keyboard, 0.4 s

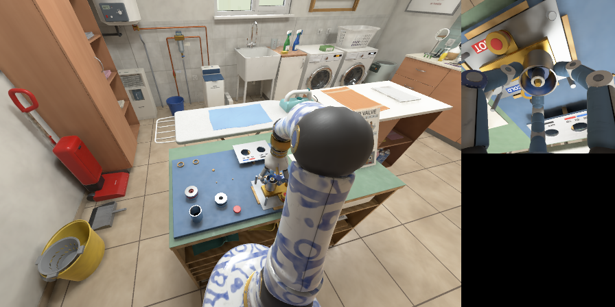R 174 573 453, 1 100 -1, -78 1 62, 45, tips 0 -30 146, 27 15 146, -27 15 146. Base. Camera 685, 0 68 73, 100 0 0

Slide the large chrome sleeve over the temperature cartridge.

> a1 f9 x14
